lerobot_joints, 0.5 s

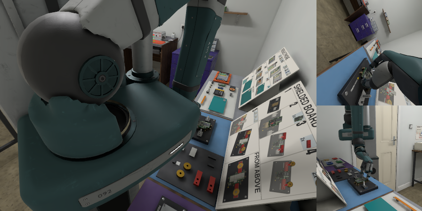R joints -100 56 135 -62 -28, -16 424 37, 22 33 -92, -53 83 17, 19, tips 14 23 124, 15 69 126, 6 45 63. Torso joints 768. Base. Camera 270 -36 483, -63 51 -58, 61 79 4
{"j1.pos": -100.4, "j2.pos": 55.8, "j3.pos": 134.9, "j4.pos": -61.7, "j5.pos": -27.7, "grip.pos": 19, "thumb_x.pos": 14.5, "thumb_y.pos": 23.2, "thumb_z.pos": 124.2, "index_x.pos": 14.9, "index_y.pos": 68.9, "index_z.pos": 125.5, "middle_x.pos": 6.3, "middle_y.pos": 44.6, "middle_z.pos": 63.0, "t1.pos": 768.2, "forward.pos": 0.0, "left.pos": 0.0, "turn_left.pos": 0.0}

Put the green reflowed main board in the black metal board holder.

{"j1.pos": -100.6, "j2.pos": 56.1, "j3.pos": 134.7, "j4.pos": -61.8, "j5.pos": -27.6, "grip.pos": 3, "thumb_x.pos": 15.1, "thumb_y.pos": 30.2, "thumb_z.pos": 123.1, "index_x.pos": 16.0, "index_y.pos": 60.9, "index_z.pos": 123.8, "middle_x.pos": 6.3, "middle_y.pos": 44.1, "middle_z.pos": 63.6, "t1.pos": 768.2, "forward.pos": 0.0, "left.pos": 0.0, "turn_left.pos": 0.0}
